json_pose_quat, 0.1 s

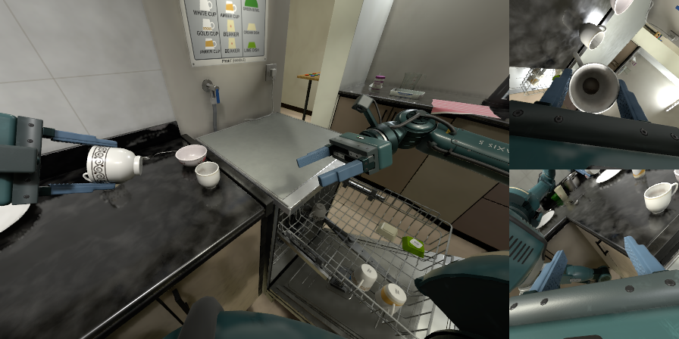R 348 -199 1021, -1 95 -30, 96 -7 -27, 86. L 412 173 1052, 48 -71 -52, 60 -17 78, 63. Base. Head -14 37. Camera 114 -21 1224, 78 -19 -60, -24 -97 0
{"right": {"position": [0.348, -0.199, 1.021], "rotation": [0.476, -0.643, -0.486, -0.352], "gripper": 0.086}, "left": {"position": [0.412, 0.173, 1.052], "rotation": [0.486, 0.765, 0.422, 0.044], "gripper": 0.063}, "base": [0.000, 0.000, 0.000], "head": [-0.245, 0.645]}

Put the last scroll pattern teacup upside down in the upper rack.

{"right": {"position": [0.366, -0.159, 1.039], "rotation": [0.512, -0.609, -0.463, -0.390]}, "left": {"position": [0.407, 0.116, 1.057], "rotation": [0.544, 0.742, 0.392, 0.021], "gripper": 0.058}, "head": [-0.242, 0.645]}
